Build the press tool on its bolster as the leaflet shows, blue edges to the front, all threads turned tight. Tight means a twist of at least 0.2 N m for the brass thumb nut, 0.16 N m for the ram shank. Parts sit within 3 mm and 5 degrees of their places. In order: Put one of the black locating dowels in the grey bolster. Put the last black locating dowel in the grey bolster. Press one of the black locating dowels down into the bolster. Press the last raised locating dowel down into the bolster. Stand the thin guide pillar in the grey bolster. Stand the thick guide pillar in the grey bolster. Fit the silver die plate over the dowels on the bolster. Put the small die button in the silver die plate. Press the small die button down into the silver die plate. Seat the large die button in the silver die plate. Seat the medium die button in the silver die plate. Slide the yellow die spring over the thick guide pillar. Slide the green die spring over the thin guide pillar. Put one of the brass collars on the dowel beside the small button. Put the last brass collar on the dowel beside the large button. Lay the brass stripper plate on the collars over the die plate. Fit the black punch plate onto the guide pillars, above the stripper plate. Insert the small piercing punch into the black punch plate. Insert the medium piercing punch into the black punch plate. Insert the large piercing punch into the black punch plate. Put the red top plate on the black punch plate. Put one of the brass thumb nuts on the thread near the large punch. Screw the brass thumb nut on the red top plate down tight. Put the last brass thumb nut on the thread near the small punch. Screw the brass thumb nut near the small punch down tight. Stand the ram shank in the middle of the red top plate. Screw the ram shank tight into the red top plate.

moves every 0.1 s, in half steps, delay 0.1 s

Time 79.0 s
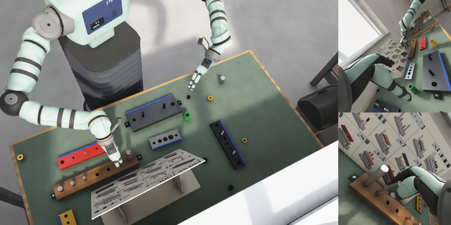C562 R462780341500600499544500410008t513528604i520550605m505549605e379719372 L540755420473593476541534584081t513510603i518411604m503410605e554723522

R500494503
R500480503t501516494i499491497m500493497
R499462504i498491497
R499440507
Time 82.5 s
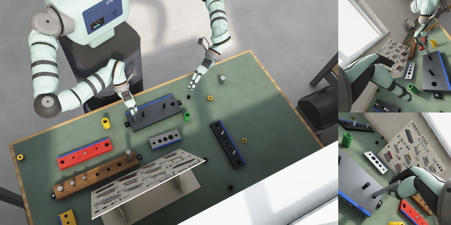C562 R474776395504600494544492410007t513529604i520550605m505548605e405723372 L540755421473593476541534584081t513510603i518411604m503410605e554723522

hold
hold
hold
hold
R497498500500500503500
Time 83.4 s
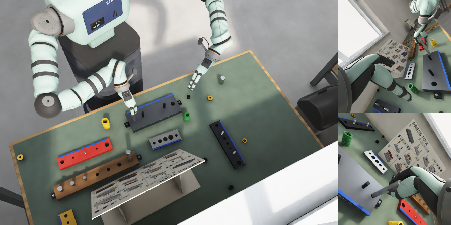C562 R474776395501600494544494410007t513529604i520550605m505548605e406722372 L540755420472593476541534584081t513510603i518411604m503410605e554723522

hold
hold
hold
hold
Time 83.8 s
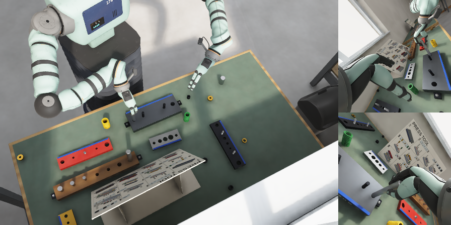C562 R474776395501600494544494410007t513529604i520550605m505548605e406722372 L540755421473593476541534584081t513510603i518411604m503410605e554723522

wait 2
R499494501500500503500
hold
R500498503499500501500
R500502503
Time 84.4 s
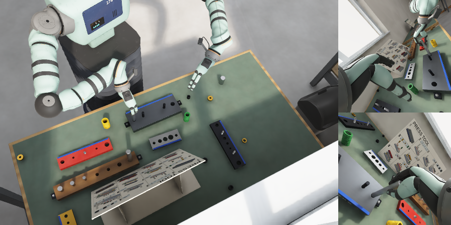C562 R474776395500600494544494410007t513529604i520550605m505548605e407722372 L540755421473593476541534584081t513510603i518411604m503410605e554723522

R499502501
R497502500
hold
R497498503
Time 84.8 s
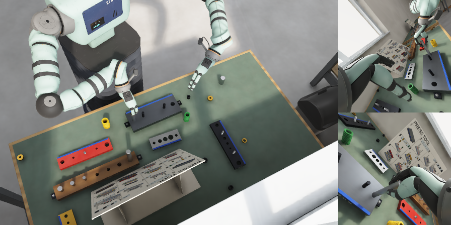C562 R474777395499600493544494410007t513529604i520550605m505548605e407723372 L540755421473593476541534584081t513510603i518411604m503410605e554723522

hold
R499496501
hold
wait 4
R497504503
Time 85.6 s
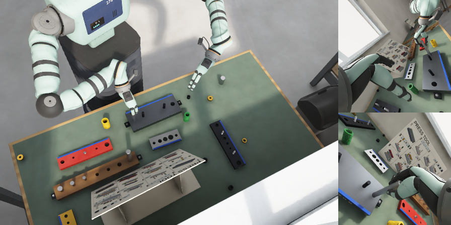C562 R474777395500600493544494410007t513529604i520550605m505548605e407723372 L540755421473593476541534584081t513510603i518411604m503410605e554723522

R497510503
R497512500499500499500
R497510500
R497504503
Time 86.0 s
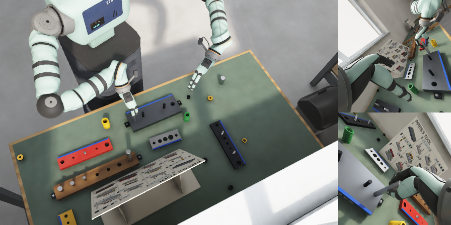C562 R474779395500600493544494410007t513529604i520550605m505548605e407725372 L540755421473593476541534584081t513510603i518411604m503410605e554723522

hold
hold
R497498500
hold
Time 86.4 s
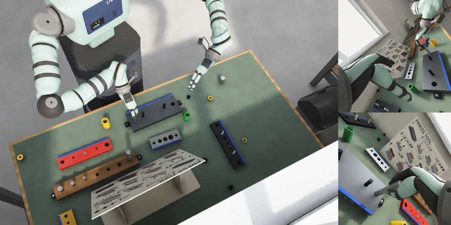C562 R474781395500600493544493410007t513529604i520550605m505548605e407725372 L540755421473593476541534584081t513510603i518411604m503410605e554723522

hold
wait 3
R499498501t501508498i498494498m500497499
Rt500500501i500499500m500499500
Rt500499500i500501500m500501500
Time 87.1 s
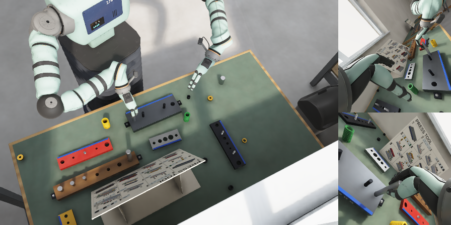C562 R474781395500600493544493410008t513528604i520550605m505548605e407725372 L540755421473593476541534584081t513510603i518411604m503410605e554723522

Rt500499500i500502500m500502500
Rt500499499i500502500m500503500
Rt500498500i500502500m500503500
Rt500492500i500508500m500511500
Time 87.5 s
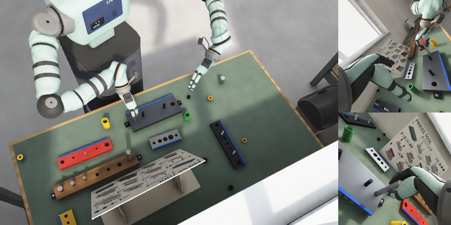C562 R474781395500600493544493410012t512526604i520553605m505550605e407725372 L540755421473593476541534584081t513510603i518411604m503410605e554723522

Rt500490500i500510500m500512500
hold
Rm501504500
hold
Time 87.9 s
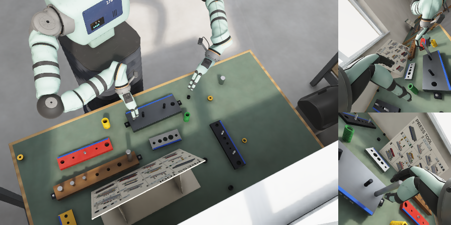C562 R474781395500600493544493410031t512518604i520562605m505561605e407725372 L540755421473593476541534584081t513510603i518411604m503410605e554723522

hold
R499488501
R499472501501502499500
R497450495501506499500
R498422485503512500500e504436490
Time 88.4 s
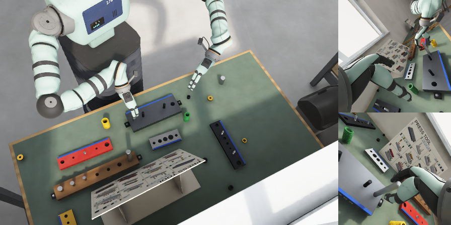C562 R474778395500600493543494410033t512516604i520563605m506562605e407724372 L540755421473593476541534584081t513510603i518411604m503410605e554723522

R498414466503516500500
R498424439503518500500
R496446417504518501500
R496470398503520500500
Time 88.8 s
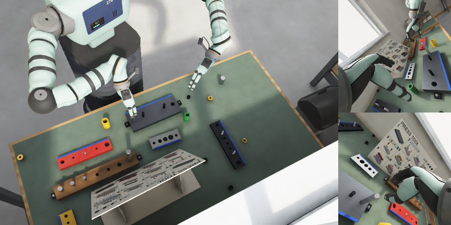C562 R474762387500600495533495406033t512516604i520563605m506562605e404710370 L540755421472593475541534584081t513510603i518411604m503410605e554723522

R496486390501520499500
R494494388503520500500
R495500397501518499500
R496502411500516500500
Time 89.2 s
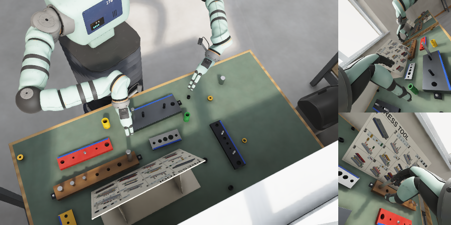C562 R473758363499600499518499402033t512516604i520563605m506562605e396709369 L540755420473593476541534584081t513510603i518411604m503410605e554723522

R496514435500512500500
R498532460499510499500
R499538480499508499500
R498530493
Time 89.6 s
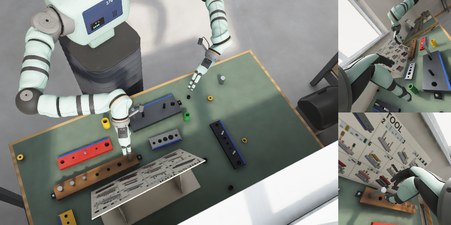C562 R473762348500600500508500400033t512516604i520563605m506562605e396712369 L540755420473593476541534584081t513510603i518411604m503410605e554723522

R499518501
R497506503
hold
hold
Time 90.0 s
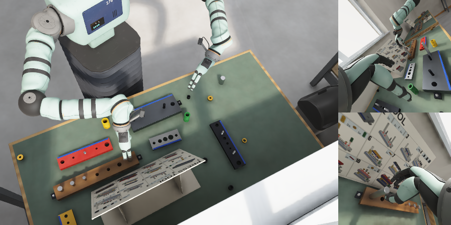C562 R473767347500600500506500400033t512516604i520563605m506562605e396714370 L540755420473593476541534584081t513510603i518411604m503410605e554723522

hold
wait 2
R499514501
R499532501
R499544501
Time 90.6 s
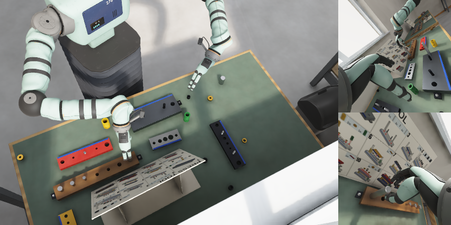C562 R473769347500600500507500400033t512516604i520563605m506562605e396715370 L540755421473593476541534584081t513510603i518411604m503410605e554723522

R499550501501500499500
R499540501
R499524501500500500500
R499510501
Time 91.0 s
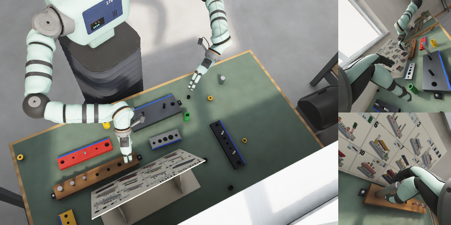C562 R473779347500600500506500400033t512516604i520563605m506562605e397721370 L540755420473593476541534584081t513510603i518411604m503410605e554723522

hold
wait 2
Rt501505500i500495500m500495500
hold
Ri500494500m500495500
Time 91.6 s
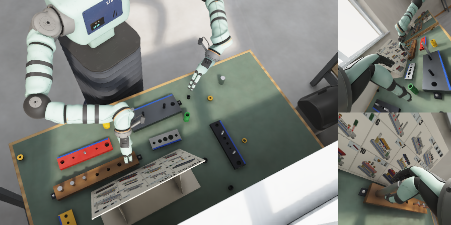C562 R473780347500600500506500400032t512517604i520562605m506561605e397722371 L540755421473593476541534584081t513510603i518411604m503410605e554723522

Rt500504500i500494500m500495500
Ri500494500m500495500
Rt500503500i500494500m500495500
Rt500504500i500494500m500495500
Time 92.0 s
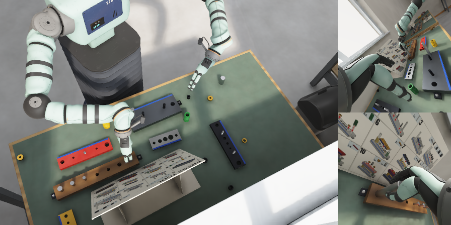C562 R473780347500600500506500400019t513522604i520554606m506555605e397722371 L540755420473593476541534584081t513510603i518411604m503410605e554723522

Ri499494500m500495500
Rt500501500i499498500m500499500
Rt500507498i499497498m500497498
Rt501514496i499494497m499495497
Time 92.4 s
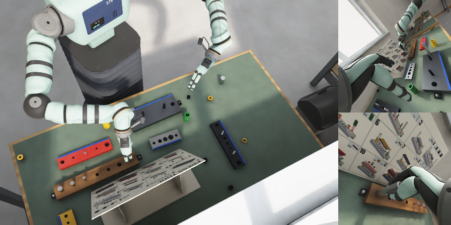C562 R473780347500600500506500400014t513523605i520550606m506551606e397722371 L540755420473593476541534584081t513510603i518411604m503410605e554723522

Rt501515495i499493497m499494497
hold
Rt501512497
Rt501511497
